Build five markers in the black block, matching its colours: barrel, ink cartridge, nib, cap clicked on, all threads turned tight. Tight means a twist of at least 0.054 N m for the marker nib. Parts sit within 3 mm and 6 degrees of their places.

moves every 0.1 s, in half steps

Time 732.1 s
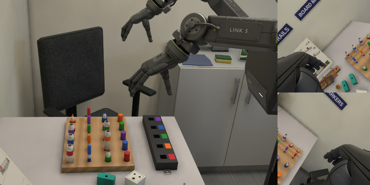C525 R502592560500600500400500496080t513490603i518589604m503590605r489590602l476588586e572550622 L512595457500600500600500505081t513510603i518411604m503410605r489410602l476412586e601546420

R502498502 L502498502
R502494502 L502494502
R502484502e498486498 L502484502e496486501
R502470500e498472498 L502470500e498470500
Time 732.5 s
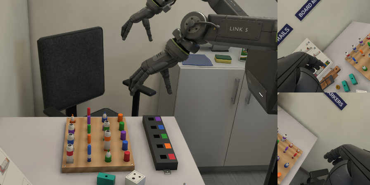C525 R502591560500600500400500496080t513490603i518589604m503590605r489590602l476588586e572549622 L512594457500600500600500505081t513510603i518411604m503410605r489410602l476412586e601545420

R502454500e498456498 L502454500e498456500
R504442499e500448498 L504440499e498448502
R504434501e500446498 L504434501e498444502
R502438502e500446498 L502438502e498444502
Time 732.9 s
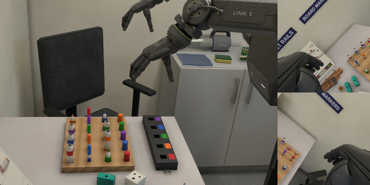C525 R502582560500600500400500496080t513490603i518589604m503590605r489590602l476588586e572541622 L512585457500600500600500505081t513510603i518411604m503410605r489410602l476412586e602537420

R502444502e498448498 L502444502e496446503
R502448502e498448498 L502448502e496448503
R502448502e498450498 L502448502e496448501
R502448502e498448498 L502448502e496448501
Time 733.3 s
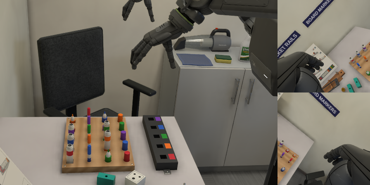C525 R502571560500600500400500496080t513490603i518589604m503590605r489590602l476588586e572532622 L512575457500600500600500505081t513510603i518411604m503410605r489410602l476412586e602528420

R502448500e498448498 L502446500e496448501
R502446500e498448498 L502444500e498446500
R502446500e498448498 L502446500e498446500
R502448502e498448498 L504448501e496446501
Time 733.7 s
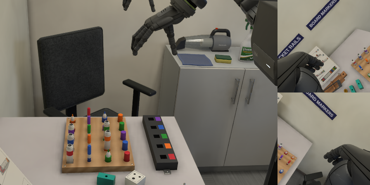C525 R502562560500600500400500496080t513490603i518589604m503590605r489590602l476588586e572523622 L512566457500600500600500505081t513510603i518411604m503410605r489410602l476412586e602519420

R502456502e498450500 L504456501e496448501
R504470501e496462501 L502468502e496460501
R504484501 L502484502
hold
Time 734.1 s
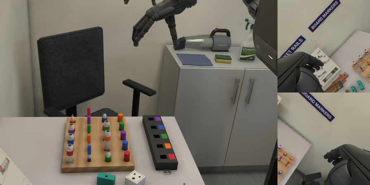C525 R502558560500600500400500496080t513490603i518589604m503590605r489590602l476588586e572515622 L512561457500600500600500505081t513510603i518411604m503410605r489410602l476412586e601511420

hold
hold
hold
hold
B502505501
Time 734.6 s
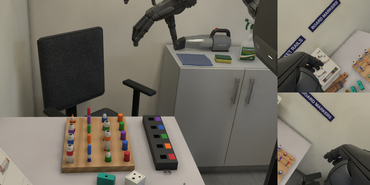C525 R502558560500600500400500496080t513490603i518589604m503590605r489590602l476588586e572515622 L512561457500600500600500505081t513510603i518411604m503410605r489410602l476412586e601511420

B507516504
B513529507
B518540510
B522549512
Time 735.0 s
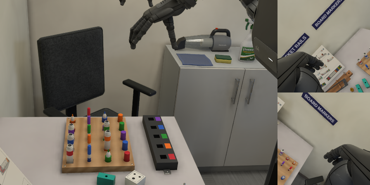C525 R498558549500600499400500494080t513490603i518589604m503590605r489590602l476588586e566515610 L509560445500600499600500506081t513510603i518411604m503410605r489410602l476412586e599512409

B525556514
B526558514
B525557514
B523552513
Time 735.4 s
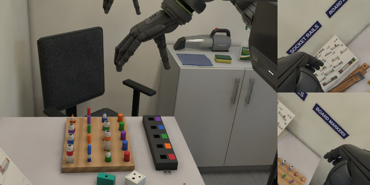C525 R487558516500600500401500490080t513490603i518589604m503590605r489590602l476588586e554515583 L503561413500600500599500510081t513510603i518411604m503410605r489410602l476412586e595511383

B519544511
B515533508
B509521505
hold
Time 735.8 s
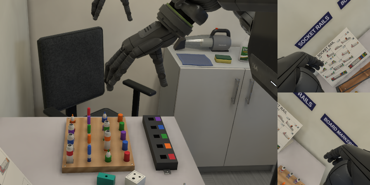C525 R482558497500600500401500487080t513490603i518589604m503590605r489590602l476588586e547516566 L501561395500600500599500513081t513510603i518411604m503410605r489410602l476412586e593511366

hold
hold
hold
hold
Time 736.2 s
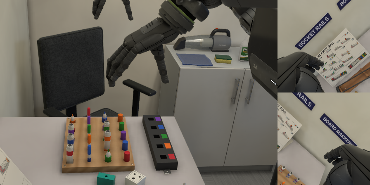C525 R483557499500600499401500487080t513490603i518589604m503590605r489590602l476588586e547515566 L501560397500600499599500513081t513510603i518411604m503410605r489410602l476412586e593511366

hold
hold
hold
hold
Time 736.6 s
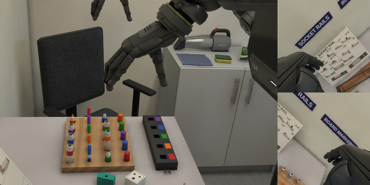C525 R482558497500600500401500487080t513490603i518589604m503590605r489590602l476588586e546515565 L501561394500600500599500513081t513510603i518411604m503410605r489410602l476412586e593511366

hold
hold
hold
hold
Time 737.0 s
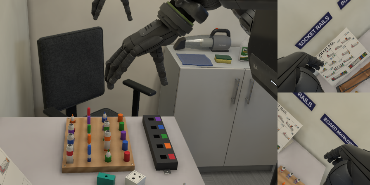C525 R482558498500600500401500487080t513490603i518589604m503590605r489590602l476588586e547515565 L501561395500600500599500513081t513510603i518411604m503410605r489410602l476412586e593511366

hold
Ri501500500r500491501l500498501
Rm501500500r500464495l502480506
Ri502500500m502500500r502446473l505455497
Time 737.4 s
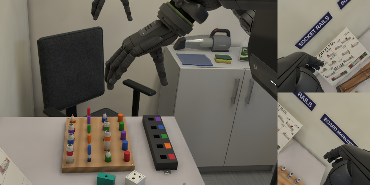C525 R482558497500600500401500487080t513490603i518589604m503590605r489577603l477583588e547515565 L501561395500600500599500513081t513510603i518411604m503410605r489410602l476412586e593511366

Rr502456456l506448473
Rl504466460
hold
Rl500500487
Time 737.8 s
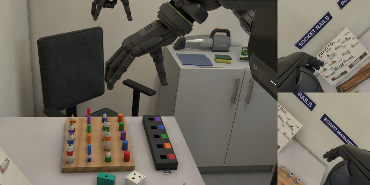C525 R482558497500600500401500487080t513490603i520589604m505590605r491533561l482531558e547515565 L501561395500600500599500513081t513510603i518411604m503410605r489410602l476412586e593511366

Rr500500498l501500498
R504500497498500498500r500500498l500500498
R507508484487502494500l500501498
R518518460467506485500r500500498
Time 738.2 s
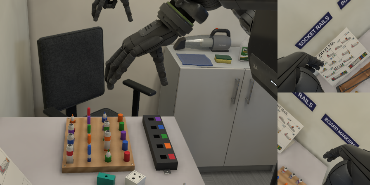C525 R483558497502600498401501487080t513489603i520589604m505590605r491533558l482532551e546516565 L501561395500600500599500513081t513510603i518411604m503410605r489410602l476412586e593511366

R529528432444514471500e483526505
R540530404419522455500e479534506
R551520382396534437500r500501499e475546508
R555502371376548416500e470562513
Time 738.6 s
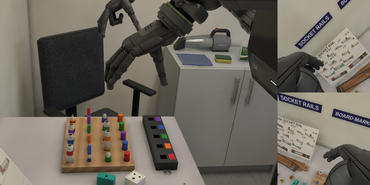C525 R489562481521588457402520494080t513489603i520589604m505590605r491533556l482533550e543521566 L501561395500600500599500513081t513510603i518411604m503410605r489410602l476412586e593511366

R547474372361564390500e468576516
R524446392352578363500e469586518
R485428425346590336500
R441430474346598312500
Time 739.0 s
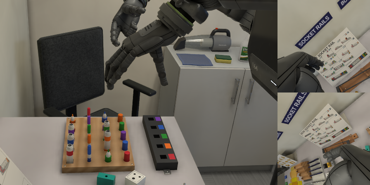C525 R493551458518490402449584483080t513489603i520589604m505590605r491534556l482533550e538534569 L501561395500600500599500513081t513510603i518411604m503410605r489410602l476412586e593511366

R397458526344602292500
R365510576344604277500
R356580616345606271500
R375650644349608272500e511606527
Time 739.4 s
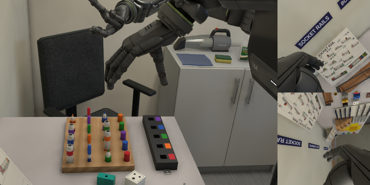C525 R467553471418463456523549416080t513489603i520589604m505590605r491534556l482533550e536551573 L501561395500600500599500513081t513510603i518411604m503410605r489410602l476412586e593511366

R415704653357612283500e519594527
R462726647366616300500e522586523
R504720627380616324500e521576517
R533698608396614347500e518564509
